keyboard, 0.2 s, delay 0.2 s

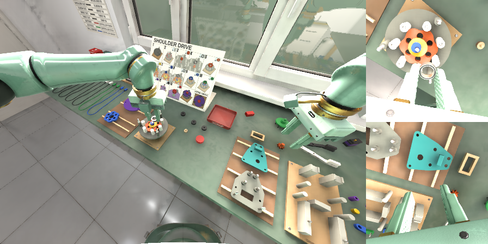R 333 323 197, 0 100 -1, 0 1 100, 40. L -115 365 315, 0 100 0, 99 0 -12, 24. Base. Head 0 51. Camera 495, 0 78 63, 100 0 0

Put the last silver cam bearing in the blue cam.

L> a3 f14 w2 x24
